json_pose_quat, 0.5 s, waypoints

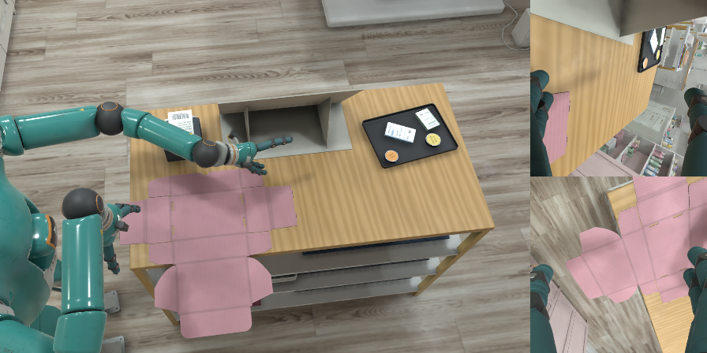R 369 -102 1117, 10 8 -99, 42 90 12, 126, tips 0 -75 146, 12 74 147, -12 74 147. L 803 113 948, 84 8 -53, 53 4 85, 126, tips 0 75 145, 12 -74 147, -12 -74 147. Base. Camera 562 -589 2203, 14 45 -88, 96 -27 1
{"right": {"position": [0.369, -0.102, 1.117], "rotation": [0.042, 0.220, 0.973, 0.053], "gripper": 0.126, "thumb": [0.000, -0.075, 0.146], "index": [0.012, 0.074, 0.147], "middle": [-0.012, 0.074, 0.147]}, "left": {"position": [0.803, 0.113, 0.948], "rotation": [0.324, 0.593, 0.644, 0.359], "gripper": 0.126, "thumb": [0.000, 0.075, 0.145], "index": [0.012, -0.074, 0.147], "middle": [-0.012, -0.074, 0.147]}, "base": [0.000, 0.000, 0.000]}

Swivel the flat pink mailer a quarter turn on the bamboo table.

{"right": {"position": [0.399, -0.046, 0.999], "rotation": [0.077, 0.410, 0.903, 0.105]}, "left": {"position": [0.810, 0.115, 0.940]}}
